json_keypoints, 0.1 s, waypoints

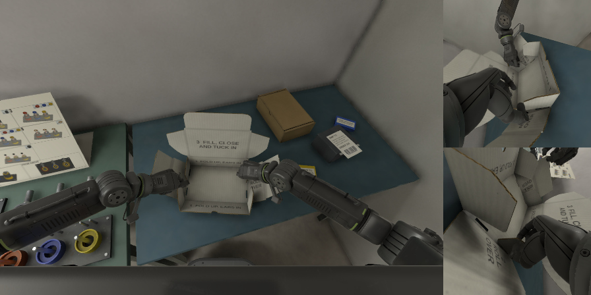R 447 -95 38, 44 -7 -90, 16 99 0, 0, tips 14 32 89, 16 44 90, 6 38 52, -9 36 47, -18 35 42. L 364 143 105, 25 -13 -96, -29 93 -21, 19, tips 14 -17 90, 14 -62 91, 5 -36 62, -8 -34 55, -18 -33 50. Base. Head 0 56. Camera 120 1 704, 56 0 -83, 0 -100 0
{"right": {"points": [394.4, -87.0, 145.3, 445.3, -104.8, 37.6, 448.4, -85.1, 37.7], "thumb": [14.2, 32.3, 88.8], "index": [16.0, 44.5, 90.3], "middle": [5.6, 38.3, 51.7], "ring": [-8.9, 35.8, 46.7], "little": [-18.4, 35.4, 42.4]}, "left": {"points": [334.0, 159.5, 220.4, 357.9, 161.5, 101.3, 369.2, 125.1, 109.3], "thumb": [13.6, -17.5, 90.3], "index": [13.8, -61.6, 91.2], "middle": [5.0, -36.3, 62.4], "ring": [-8.3, -33.8, 55.3], "little": [-17.8, -32.8, 49.8]}, "base": [0.0, 0.0, 0.000], "head": [-0.002, 0.978]}

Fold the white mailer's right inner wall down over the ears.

{"right": {"points": [396.3, -88.7, 136.5, 446.5, -107.0, 28.6, 449.7, -87.1, 28.6], "thumb": [17.7, 49.9, 78.4], "index": [20.0, 28.6, 79.9], "middle": [5.5, 37.3, 53.2], "ring": [-9.1, 36.0, 46.5], "little": [-17.8, 34.5, 43.0]}, "left": {"points": [340.7, 154.3, 194.5, 365.0, 154.7, 75.7, 375.3, 122.1, 82.9], "thumb": [14.1, -21.2, 89.3], "index": [14.3, -57.8, 90.2], "middle": [4.9, -36.5, 61.8], "ring": [-8.3, -33.9, 56.2], "little": [-17.2, -32.9, 49.8]}, "base": [0.1, 0.5, 0.000], "head": [0.009, 0.978]}
